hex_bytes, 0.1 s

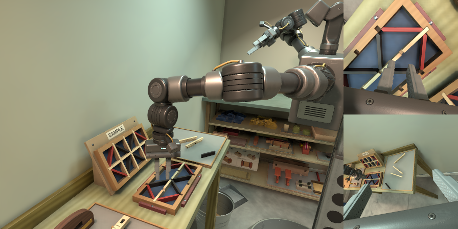R 431 58 1300, -79 58 -19, 9 42 90, 110. L -20 446 683, 1 100 -7, -99 0 -15, 22. Camera 509, 1 32 95, 100 -2 0

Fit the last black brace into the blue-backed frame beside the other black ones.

80080080080080080000075F7647EA7EE8478DFCC6
